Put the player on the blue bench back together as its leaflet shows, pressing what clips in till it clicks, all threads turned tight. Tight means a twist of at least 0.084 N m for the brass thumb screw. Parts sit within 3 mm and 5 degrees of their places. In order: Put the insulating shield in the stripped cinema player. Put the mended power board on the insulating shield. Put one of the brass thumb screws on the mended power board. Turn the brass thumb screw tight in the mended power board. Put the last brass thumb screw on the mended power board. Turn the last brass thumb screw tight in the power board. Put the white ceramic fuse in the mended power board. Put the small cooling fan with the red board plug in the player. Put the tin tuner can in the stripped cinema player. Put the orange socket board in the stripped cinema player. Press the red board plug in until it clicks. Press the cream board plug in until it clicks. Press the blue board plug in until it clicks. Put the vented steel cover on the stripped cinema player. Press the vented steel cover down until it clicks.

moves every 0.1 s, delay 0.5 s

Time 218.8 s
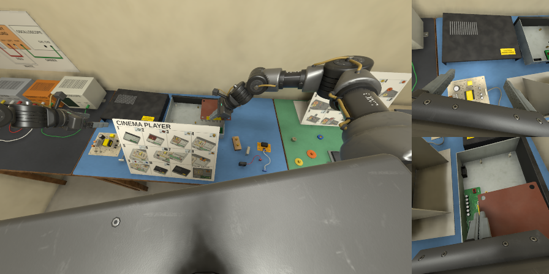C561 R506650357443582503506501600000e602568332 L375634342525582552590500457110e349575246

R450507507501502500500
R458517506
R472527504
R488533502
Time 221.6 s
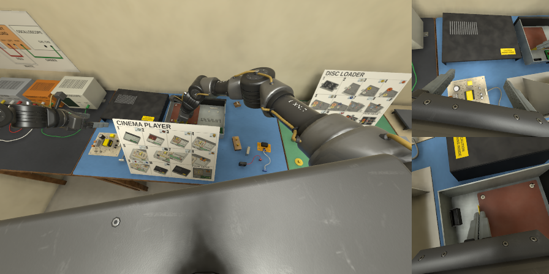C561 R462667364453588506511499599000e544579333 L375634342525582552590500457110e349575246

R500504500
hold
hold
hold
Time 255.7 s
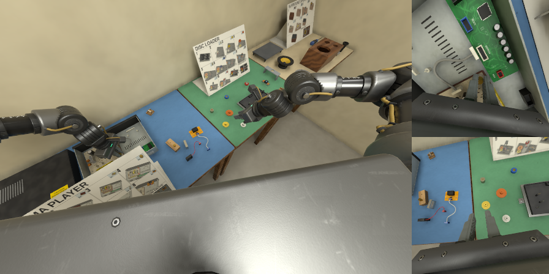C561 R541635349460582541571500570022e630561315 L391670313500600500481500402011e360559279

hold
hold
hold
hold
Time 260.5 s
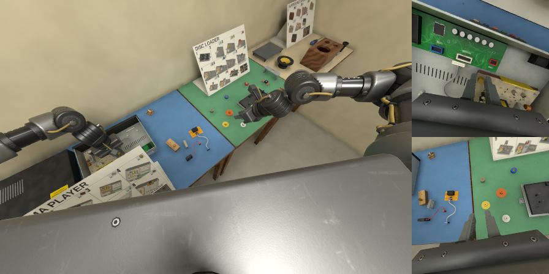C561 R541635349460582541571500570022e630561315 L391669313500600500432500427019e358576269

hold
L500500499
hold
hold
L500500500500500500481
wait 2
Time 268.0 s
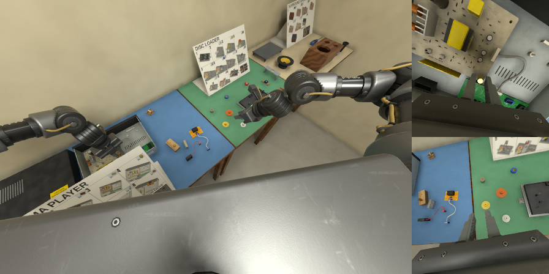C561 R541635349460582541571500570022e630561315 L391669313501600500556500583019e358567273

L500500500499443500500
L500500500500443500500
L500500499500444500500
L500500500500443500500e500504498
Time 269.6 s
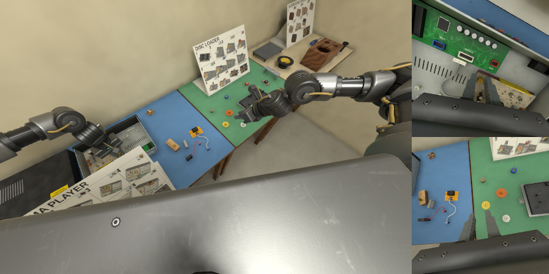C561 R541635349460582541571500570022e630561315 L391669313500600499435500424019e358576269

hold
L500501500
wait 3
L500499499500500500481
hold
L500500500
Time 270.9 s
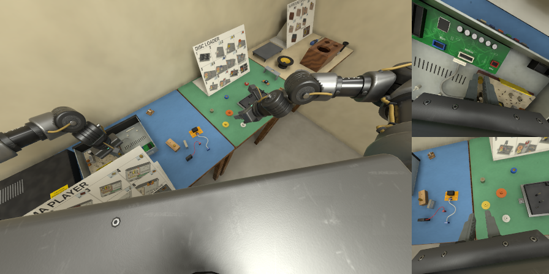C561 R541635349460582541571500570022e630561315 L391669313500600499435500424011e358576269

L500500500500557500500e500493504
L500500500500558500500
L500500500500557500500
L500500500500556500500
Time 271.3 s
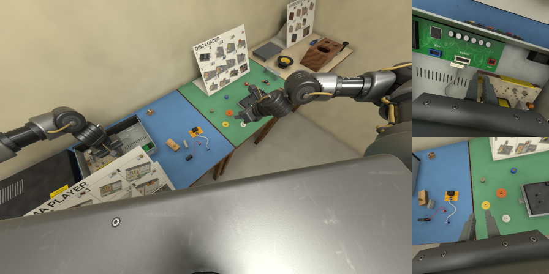C561 R541635349460582541571500570022e630561315 L391669313500600500417500445011e358575269

L501500500500556500500e500492504
L501500500500557500500
L501500500500557500500
L501500500500557500500
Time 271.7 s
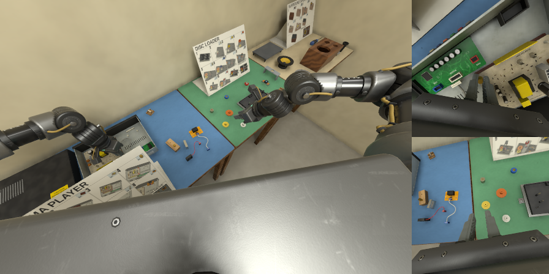C561 R541635349460582541571500570022e630561315 L391669313500600500406500534011e358573270

L501500500500557500500e500494503
L501500500500557500500
L501500500500558499500
L501500499500557499500e501491505
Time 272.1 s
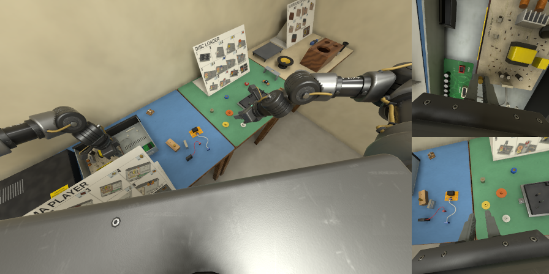C561 R541635349460582541571500570022e630561315 L391669313500600500451500587011e358570272

L501500499500556500500
L501500499500557500500
L501500499500558500500
L501500499500557499500
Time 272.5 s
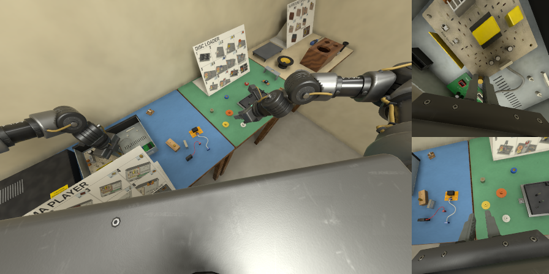C561 R541635349460582541571500570022e630561315 L391669313500600500541500591011e358568273

L501500499500556499500
L500500499500556500500e502490506
L500500499500557500500
L500500499500557500500
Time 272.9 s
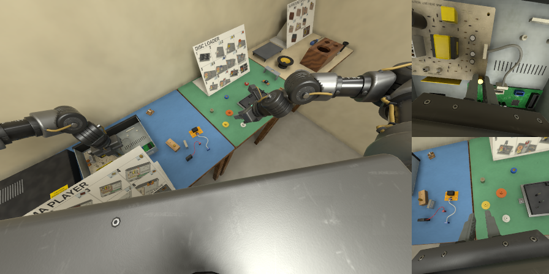C561 R541635349460582541571500570022e630561315 L391669313500600500591500542011e358565275

L500500499500558500500
L500500499500558500500
L500500499500557500500e500499500
L500499499500556500500
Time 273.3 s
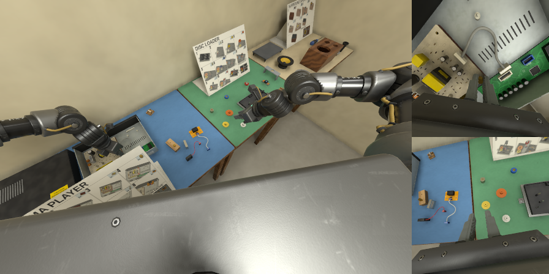C561 R541635349460582541571500570022e630561315 L391669313500600500593500462011e359562277

L500499499500555500500
L500499500500551500500
L500500500500546500500e506485511
L500499500500530500500
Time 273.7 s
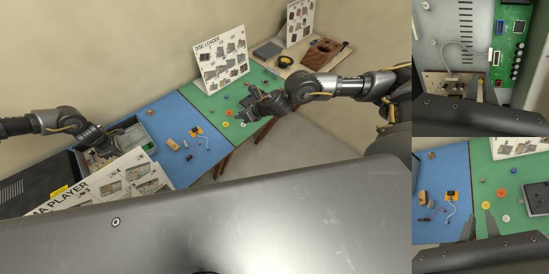C561 R541634349460582541571500570022e630561315 L391669313500600500535500406011e360559278

L500499500500513500500e503491505
hold
hold
hold
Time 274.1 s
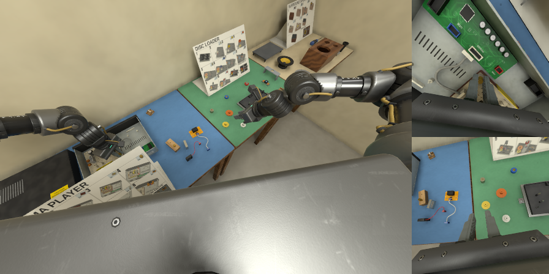C561 R541635349460582541571500570022e630561315 L391670313500600500460500408011e360559279

hold
hold
hold
hold
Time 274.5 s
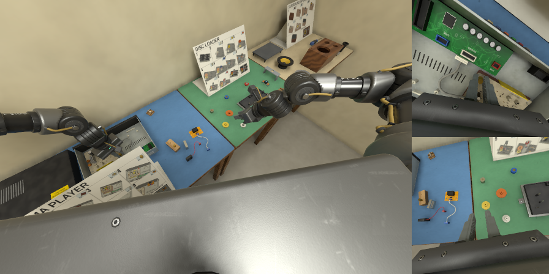C561 R541635349460582541571500570022e630562315 L391670313500600500443500418011e362555282

L500499501500500500510
L500499501500500500508
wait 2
L500500499500493500500
L500500499500474500500e495511492
L500500499500457500500
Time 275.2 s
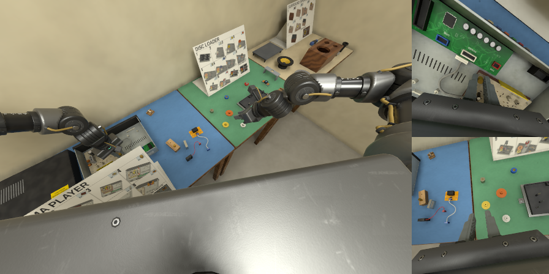C561 R541635349460582541571500570022e630562315 L391670313500600500443500418020e362555282

L499500499500450500500
L500499500500450500500
L500500500500450500500
L500500500500449500500
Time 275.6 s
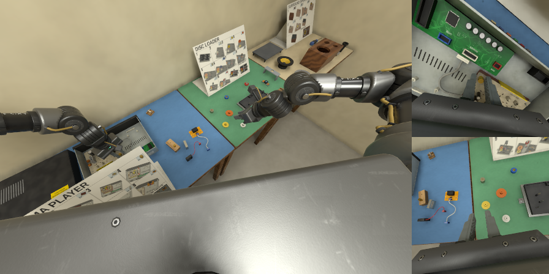C561 R541635349460582541571500570022e630562315 L391670313500600500450500414019e362555282

L500500500500450500500e499503498
L500500500499450500500
L500499501500450500500
L500500500500450500500
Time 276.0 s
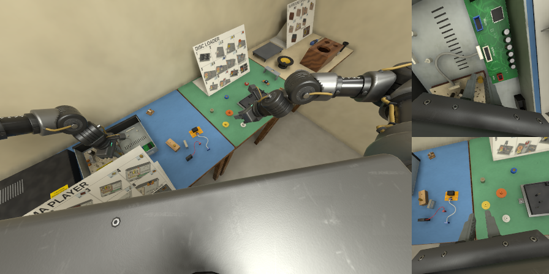C561 R541635349460582541571500570022e630561315 L391669313500600500518500402019e360559278

L500500499500450500500
L500500500500450500500
L500500499500450500500
L500500500500457500500
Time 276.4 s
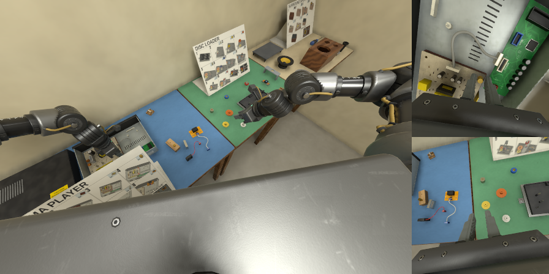C561 R541634349460582541571500570022e630561315 L391669313500600500579499439019e359561277

L500500500499476500500
L500500500
hold
hold
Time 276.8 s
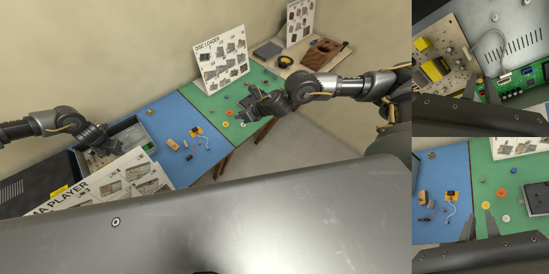C561 R541634349460582541571500570022e630561315 L391669313501600500600499507019e358564275

hold
hold
hold
hold
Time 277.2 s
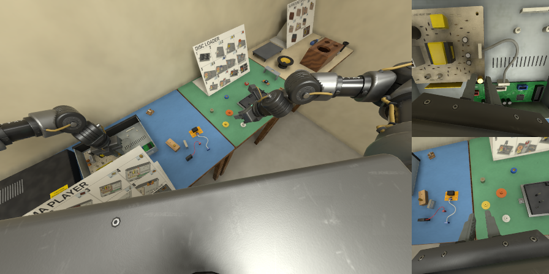C561 R541634349460582541571500570022e630561315 L391669313501600500593500537019e358566274

L500501500
hold
hold
hold
L501500500500500500480
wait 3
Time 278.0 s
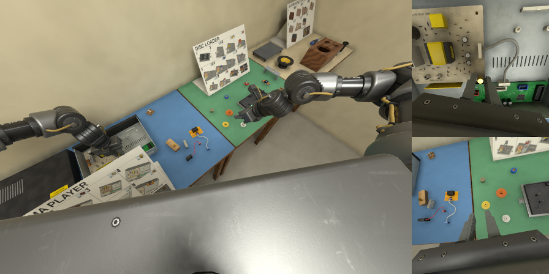C561 R541634349460582541571500570022e630561315 L391669313501600500593500536019e358566274

L500499500500508500500e500497501
L500499500501527500500
L501499500501545500500
L501499500500552500500e502491506
L501499500500553500500
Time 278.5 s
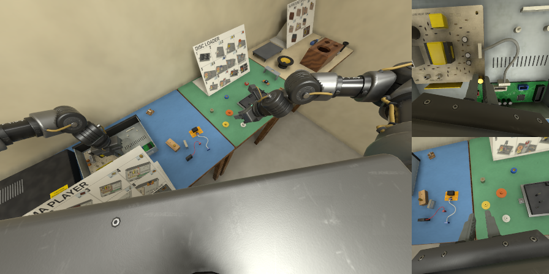C561 R541634349460582541571500570022e630561315 L391669313500600499593500536011e358566274

L501499500500552500500
L501499500500552500500
L501499500500553500500
L501499500500553500500e502492505
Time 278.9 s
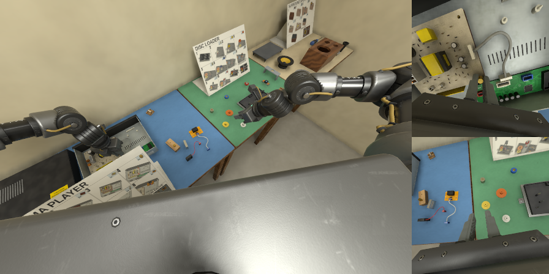C561 R541635349460582541571500570022e630561315 L391669313500600500600500502011e358565275

L501499500500554499500
L500499499500553499500
L500499499500553500500
L499499500500547500500e503491506
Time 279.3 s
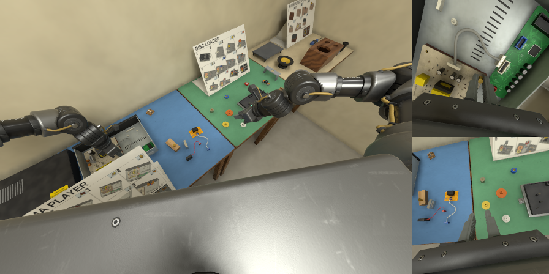C561 R541635349460582541571500570022e630561315 L391669313500600500574500432011e359562277

L500499500500534500500
L500499500500521500500
L500499500500513500500
L500499500500508500500
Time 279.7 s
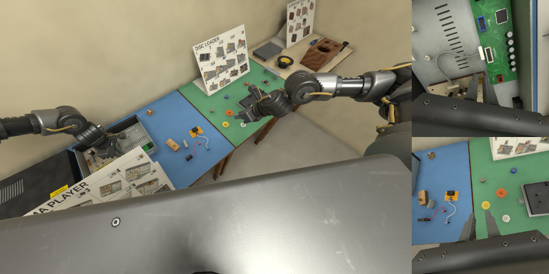C561 R541635349460582541571500570022e630561315 L391669313501600500506500400011e360559278

L500499500500504500500
hold
hold
hold
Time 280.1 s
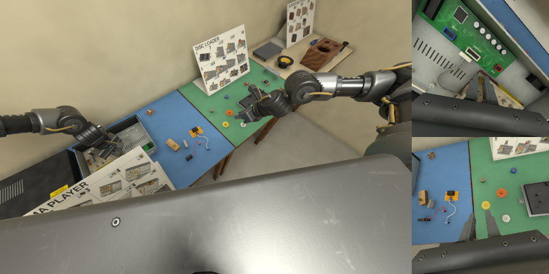C561 R541634349460582541571500570022e630561315 L391669313500600500456500410011e361557280

hold
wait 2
L500499500500500500510
hold
hold
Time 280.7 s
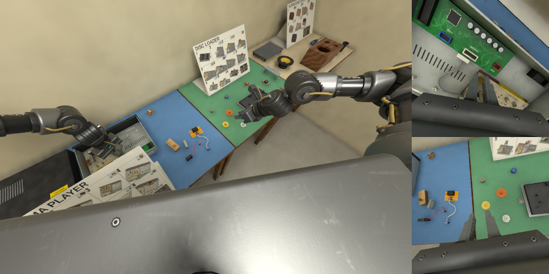C561 R541634349460582541571500570022e630561315 L391669313500600500449500414011e361557280

hold
L500497500500492500500
L500491500500472500500
L500486500500455500500
L500484499500448500500
L500484499500446500500e496496494
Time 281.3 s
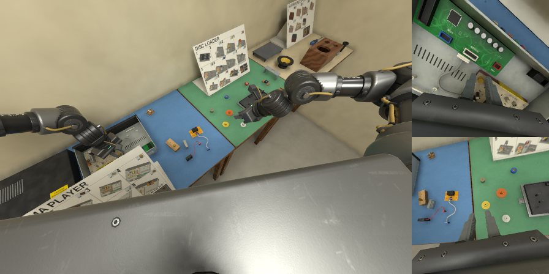C561 R541634349460582541571500570022e630561315 L391669313500600500449500414021e361557280

L500484500499446500500e497495496
L500483500499445500500e497495496
L500483500500445500500e496496494
L500486500500454501500e498496497
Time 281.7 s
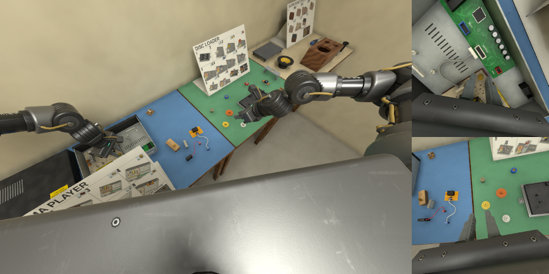C561 R541635349460582541571500570022e630561315 L391665313501600500492500400021e359556278

L500493500500474500500
L500498499500491500500
hold
L500500500
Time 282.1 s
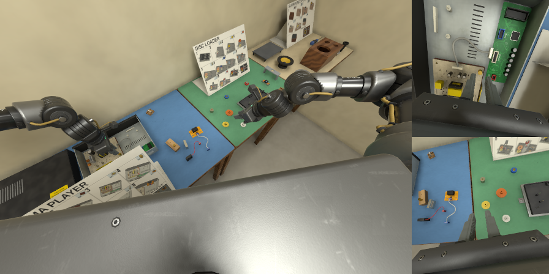C561 R541635349460582541571500570022e630561315 L391657313501600500572500431021e357554275

hold
hold
L500504500500480500500
L500508500500460500500
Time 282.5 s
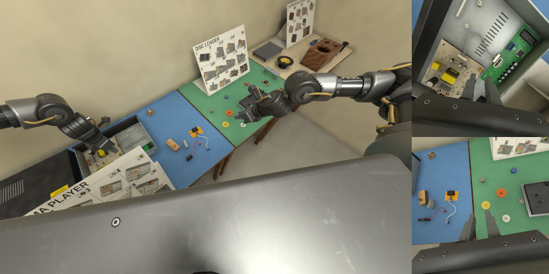C561 R541635349460582541571500570022e630561315 L391655313500600500586500449021e357554274

L500510500499452500500
L500509500500451500500
L500509500500451500500e500507499
L500509499500451500500
L500509500500451500500
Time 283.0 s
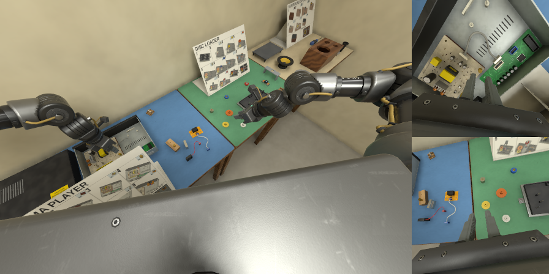C561 R541635349460582541571500570022e630561315 L391657313500600500594500467021e357554274

L500509500500450500500
L500509500500450500500
L500509500500450500500
L500510500500450500500e502507501
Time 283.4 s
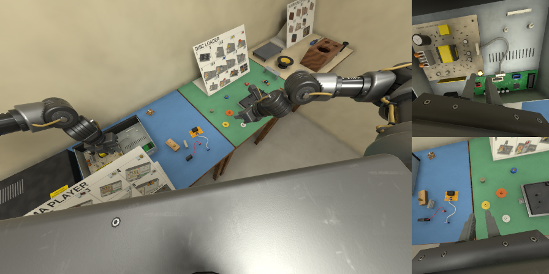C561 R541635349460582541571500570022e630561315 L391661313500600500590500544021e357559274

L500509500500450500500e503508502
L500508500500452500500
L500508500500454500500
L499506500500471500500
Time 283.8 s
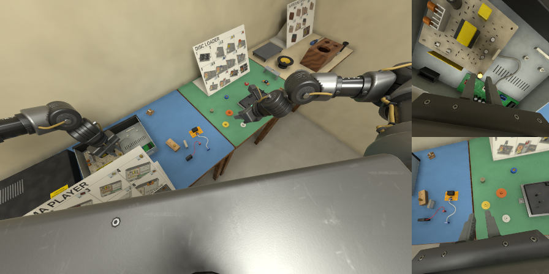C561 R541635349460582541571500570022e630561315 L391664313501600500547500588021e357563273

L500503500500489500500
hold
L501499500500500500500
hold
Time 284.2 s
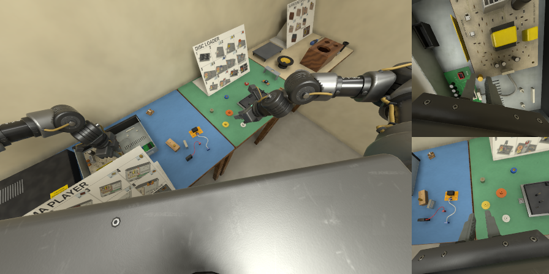C561 R541635349460582541571500570022e630561315 L391668313500600500477500597021e357567273

hold
L500500499500500500478
hold
hold
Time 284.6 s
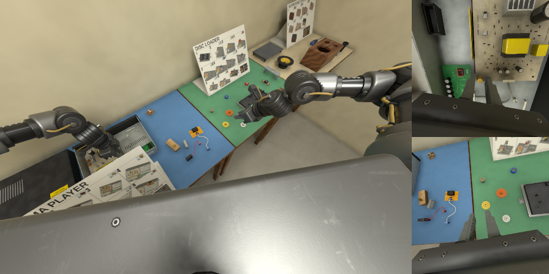C561 R541635349460582541571500570022e630561315 L391669313500600500460500592021e358569272

hold
L500500500
hold
L500500500500512500500
L500500500500532500500
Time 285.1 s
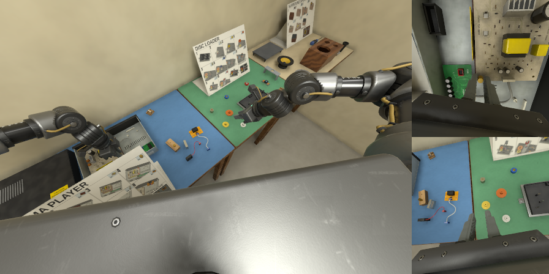C561 R541635349460582541571500570022e630561315 L391669313500600500460500592012e358569272

L500500500500547500500
L500500500500552500500e501492505
L500500500500554500500
L500500500500554500500
L500500500500553500500
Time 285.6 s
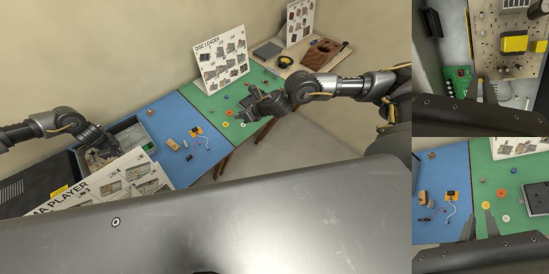C561 R541635349460582541571500570022e630561315 L391669313500600500472500596011e358569272

L500500500500553500500e501492504
L500500500500554500500
L500499500500554500500
L500499500500545500500
